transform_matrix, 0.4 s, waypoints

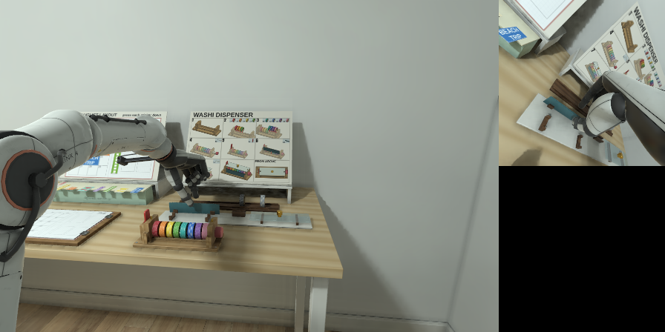R 766 47 846, 15 -25 -96, 99 1 15, 13, tips 21 42 177, 21 91 178, 9 62 105, -14 57 94, -31 56 84. Base. Camera -17 -298 1169, 95 18 -25, 18 -98 -1
matrix: 0.026 0.989 0.148 0.766 0.969 0.011 -0.247 0.047 -0.246 0.150 -0.958 0.846; gripper: 0.013; thumb: 0.021 0.042 0.177; index: 0.021 0.091 0.178; middle: 0.009 0.062 0.105; ring: -0.014 0.057 0.094; little: -0.031 0.056 0.084
base: 0.000 0.000 0.000

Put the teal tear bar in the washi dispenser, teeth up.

matrix: 0.026 0.988 0.149 0.765 0.969 0.011 -0.247 0.047 -0.245 0.151 -0.958 0.828; index: 0.022 0.090 0.178; middle: 0.009 0.062 0.106; ring: -0.014 0.057 0.093; little: -0.030 0.056 0.085
